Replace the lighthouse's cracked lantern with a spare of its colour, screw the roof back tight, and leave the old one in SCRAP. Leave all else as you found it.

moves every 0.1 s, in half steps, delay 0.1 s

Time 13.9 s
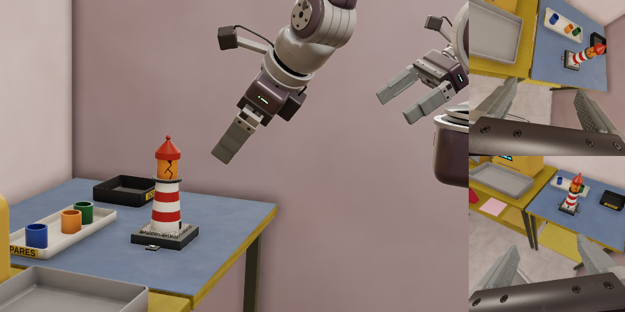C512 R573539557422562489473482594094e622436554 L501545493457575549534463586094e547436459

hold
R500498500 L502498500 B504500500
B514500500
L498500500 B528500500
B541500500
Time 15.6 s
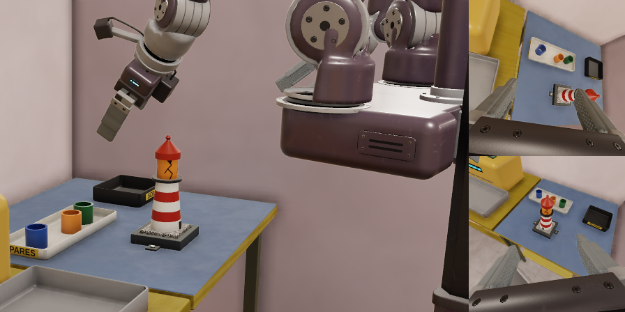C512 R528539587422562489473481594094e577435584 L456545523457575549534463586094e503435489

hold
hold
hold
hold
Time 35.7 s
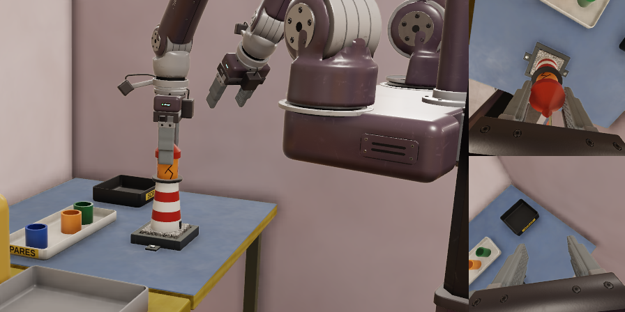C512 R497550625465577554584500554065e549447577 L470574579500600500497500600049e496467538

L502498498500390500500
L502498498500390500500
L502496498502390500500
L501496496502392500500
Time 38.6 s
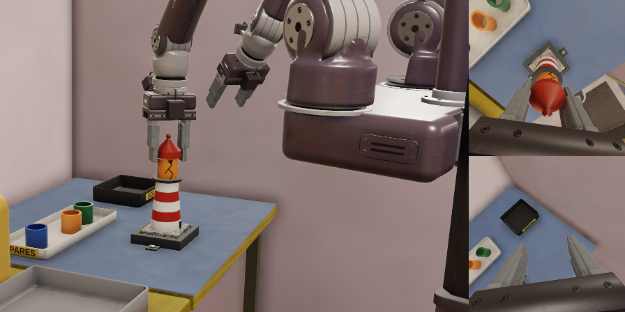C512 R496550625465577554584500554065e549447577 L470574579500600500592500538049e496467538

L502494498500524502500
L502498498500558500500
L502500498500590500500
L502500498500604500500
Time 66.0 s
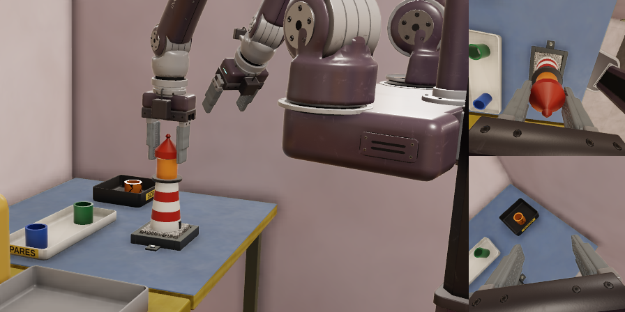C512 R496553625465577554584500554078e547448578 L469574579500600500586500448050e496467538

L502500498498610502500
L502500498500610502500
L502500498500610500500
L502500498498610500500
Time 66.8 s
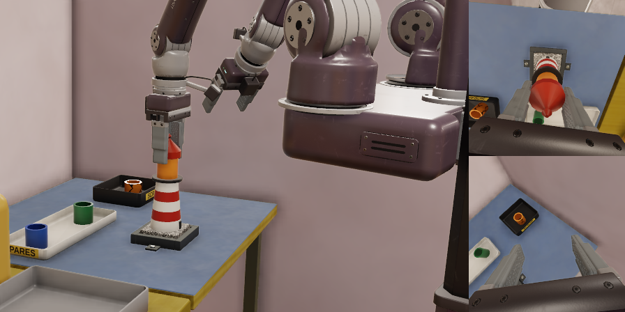C512 R496553625465577554584500554078e547448578 L469574579500600500451500413050e496467538

L501500496500610502500
L499500496500610502500
L500500498498608502500
L500500498498610502500
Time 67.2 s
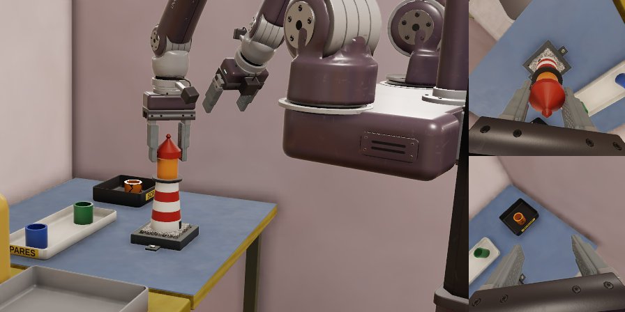C512 R496553625465577554584500554078e547448578 L469574579501600500401501486050e496467538

L502500498500612502500
L501500496500610502500
L501500496500610502500
L499500496500610502500
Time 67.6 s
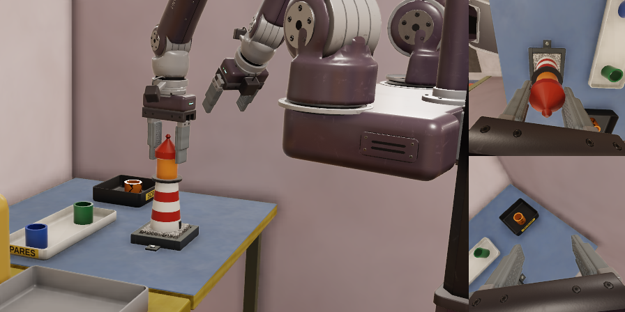C512 R496553625465577554584500554078e547448578 L470574579500600499422501563050e496467538

L500500498500610502500
L500500498500610502500
L502498498500608502500
L500498498500612502500
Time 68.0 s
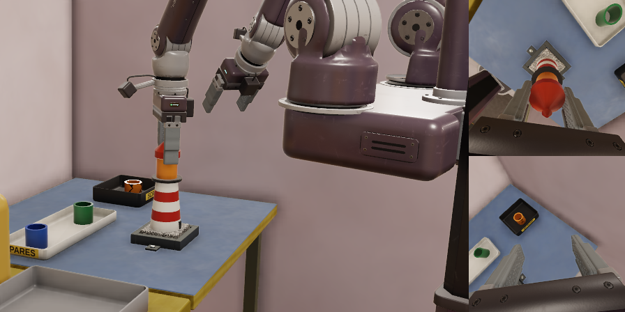C512 R496553625465577554584500554078e547448578 L470574579500600499482501598050e496467538

L500498498500610502500
L500498498500610502500
L500498498500604500500
L500498498500564500500
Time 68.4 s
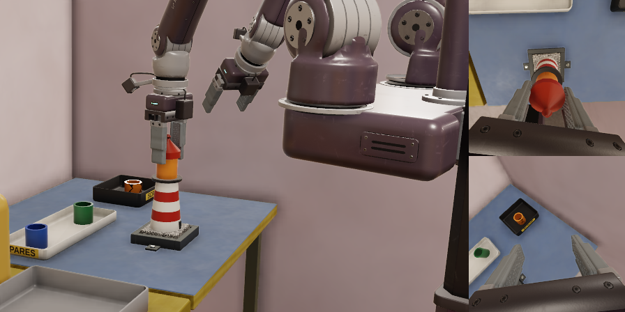C512 R496553625465577554584500554078e547448578 L469574579500600499566500575050e496467538

L500498498500524502500
hold
hold
L500498498502490500514
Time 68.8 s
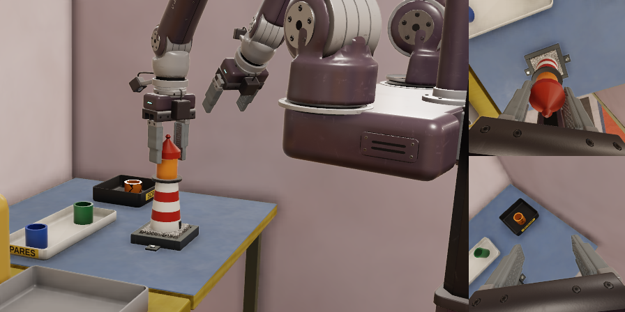C512 R496553625465577554584500554078e547448578 L469574579500600500574500568050e496467538

L500498498502474500500
L502498498500442500500
L502498498500410500500
L502498498500394500500
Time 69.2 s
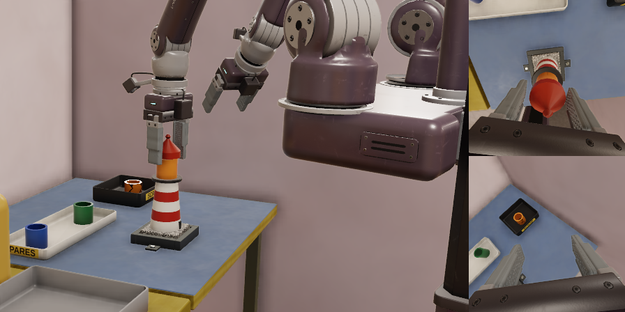C512 R496553625465577554584500554078e547448578 L469574579500600500549500587064e496467538

L502498498500392500500
L502500498500392500500
L502500498500392500500
L502498498502390500500
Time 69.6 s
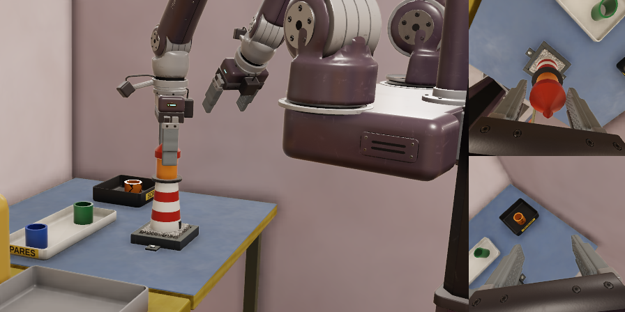C512 R496553625465577554584500554078e547448578 L469575579500600500463500593064e496467538

L502498500502390500500
L502498498500392500500
L502498498500394500500
L500498498500392500500
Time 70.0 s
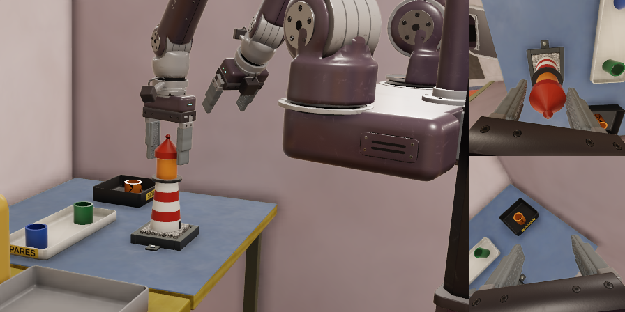C512 R496553625465577554584500554078e547448578 L469574579500600500411500546064e496467538

L502498498502390498500
L502498498502392498500
L502498498500392500500
L500498498500392500500
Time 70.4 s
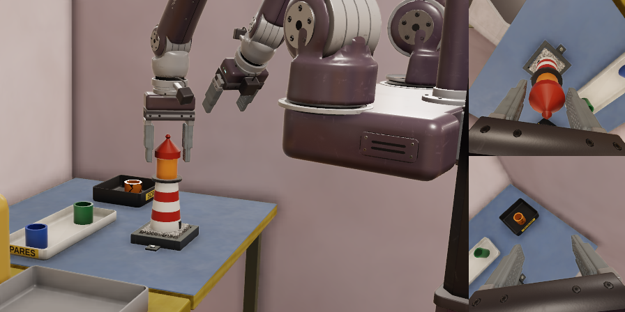C512 R496553625465577554584500554078e547448578 L469574579500600500409500458064e496467538

L502498500502392500500
L502498498502392500500
L502498498500392500500
L500500498500392500500
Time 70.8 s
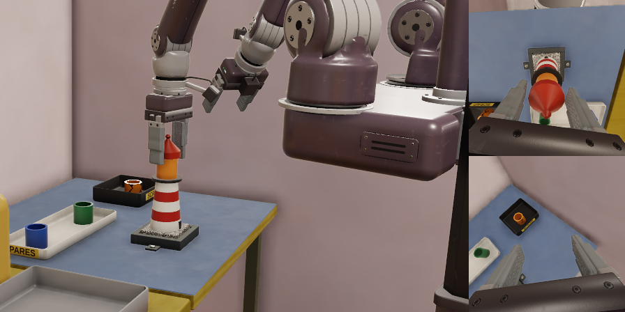C512 R496553625465577554584500554078e547448578 L469574579500600500458500409064e496467538

L502500498502392500500
L502498498502392500500
L502496498502392500500
L502498498502392500500
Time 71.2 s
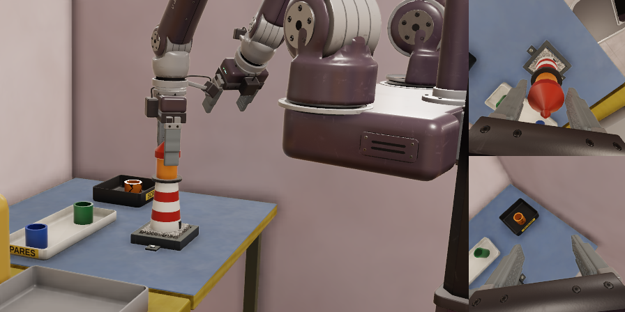C512 R496553625465577554584500554078e547448578 L469574579500600500546500411064e496467538

L502498498502392500500
L500498498500392498500
L500498500500392498500
L502500500500392500500
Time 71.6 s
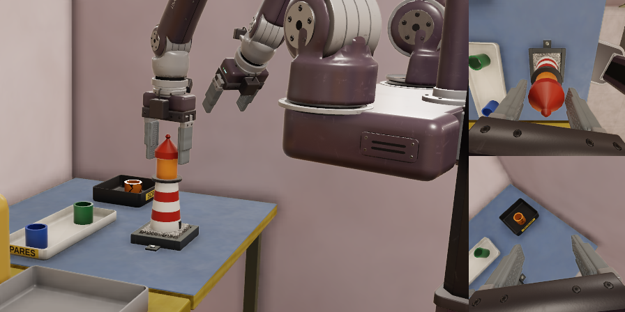C512 R496553625465577554584500554078e547448578 L469574579500600500596499472064e496467538

L502498498502396502500
L502498498502416500500
L502498498500440500460
L502498498500470500460
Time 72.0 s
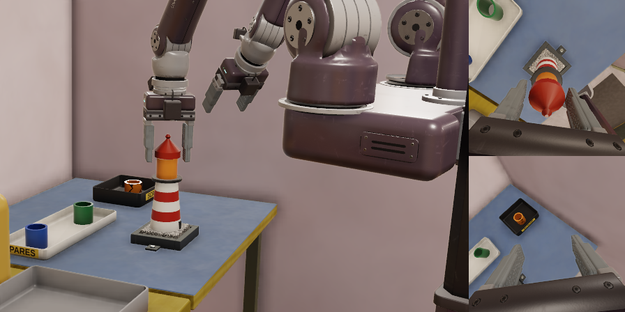C512 R496553625465577554584500554078e547448578 L469574579500600500594500534052e496467538

L500498498500498500460
L500498498500526500490
L502498498500550500490
L502498498500578500490
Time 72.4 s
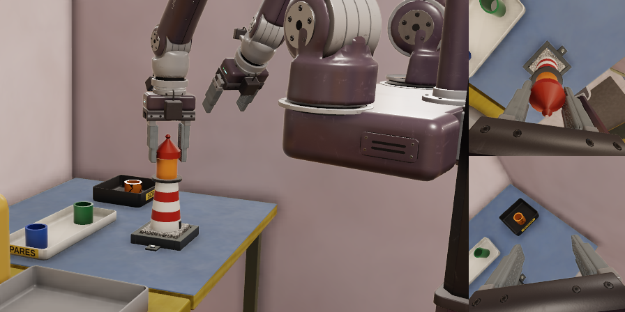C512 R496553625465577554584500554078e547448578 L469574579500600500598500519049e496467538

L502498498500598500500
L502498500500608502500
R502498498 L502498500500610502500
L502498498500610502500
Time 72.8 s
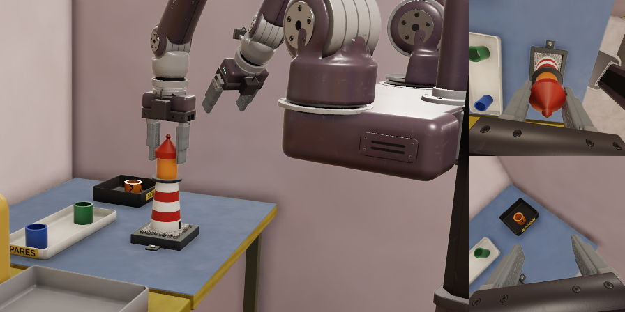C512 R496553625465577554584500554078e547448578 L469574579500600500584500445049e496467538

L502498498498608500500
L502498498498610500500
L502498498500610500500
L502498498500610502500
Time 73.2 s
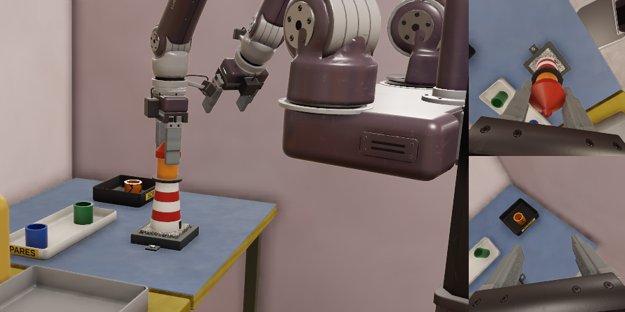C512 R496553625465577554584500554078e547449578 L469574579500600500527500404049e496467538

L502498498500608502500
L501498496500608502500
L499498496500608502500
L500500498498610502500
